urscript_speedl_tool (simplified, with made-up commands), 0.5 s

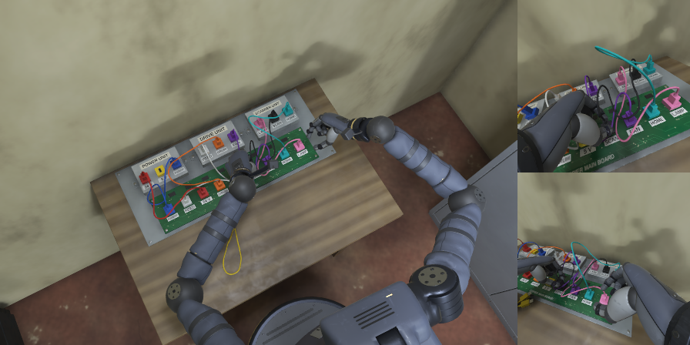R 196 1334 601, -49 83 -26, -47 0 88, 14, tips 15 27 124, 15 67 125, 7 44 74, -10 40 66, -21 39 60. L 19 1431 559, 34 92 19, 48 0 -88, 3, tips 15 -35 124, 16 -60 125, 7 -45 62, -10 -43 56, -22 -42 51. Base. Camera 1489, 2 94 35, 100 -3 0

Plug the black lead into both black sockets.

right: speedl(in_tool([0.000, 0.000, 0.000, 0.00, 0.00, 0.00]), a=5)
right: rq_move(217)
right: set_thumb([0.000, 0.000, 0.000])
right: set_index([0.000, 0.000, 0.000])
right: set_middle([0.000, 0.000, 0.000])
right: set_ring([0.000, 0.000, 0.000])
right: set_little([0.000, 0.000, 0.000])
left: speedl(in_tool([0.016, 0.015, 0.006, 0.01, -0.02, 0.02]), a=5)
left: rq_move(255)
left: set_thumb([0.000, 0.000, 0.000])
left: set_index([0.000, 0.000, 0.000])
left: set_middle([0.000, 0.000, 0.000])
left: set_ring([0.000, 0.000, 0.000])
left: set_little([0.000, 0.000, 0.000])
set_base([0.000, 0.000, 0.000])
